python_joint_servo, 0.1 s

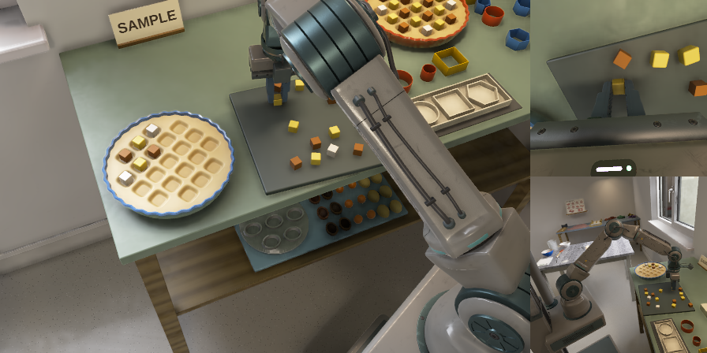R joints -6 51 -38 85 35 57 -4, 618 -182 33, 0 0 -100, -62 -79 0, 17. Torso joints 456. Camera 107 407 829, 40 -43 -81, -73 -68 1
arm.servo_j([-0.099, 0.885, -0.667, 1.486, 0.617, 0.987, -0.070])
arm.gripper.move(0.017)
torso.move(0.456)

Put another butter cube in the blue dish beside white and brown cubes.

arm.servo_j([-0.101, 0.879, -0.670, 1.485, 0.613, 0.993, -0.068])
arm.gripper.move(0.016)
